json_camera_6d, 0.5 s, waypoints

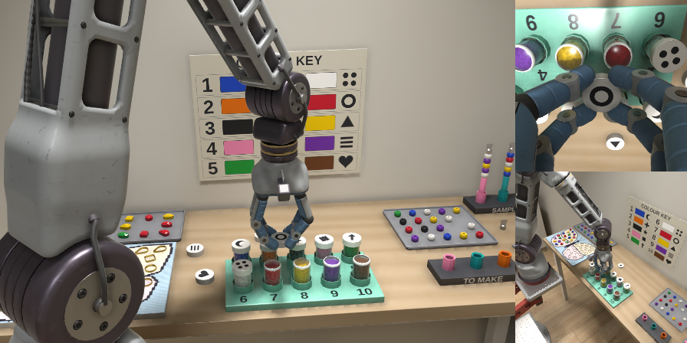R 41 112 845, 4 92 40, -100 6 -4, 10, tips 19 -12 146, 18 14 145, -18 13 146, -18 -12 146. Camera 537, -3 -92 -39
{"arm": {"position": [0.041, 0.112, 0.845], "rotation": [0.065, 0.398, -0.915, -0.997, 0.062, -0.044], "gripper": 0.010, "thumb": [0.019, -0.012, 0.146], "index": [0.018, 0.014, 0.145], "middle": [-0.018, 0.013, 0.146], "ring": [-0.018, -0.012, 0.146]}}

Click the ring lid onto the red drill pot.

{"arm": {"position": [0.025, 0.133, 0.828], "rotation": [0.065, 0.402, -0.913, -0.997, 0.055, -0.047], "gripper": 0.000, "thumb": [0.019, -0.003, 0.142], "index": [0.018, -0.001, 0.140], "middle": [-0.018, 0.000, 0.140], "ring": [-0.018, 0.002, 0.140]}}
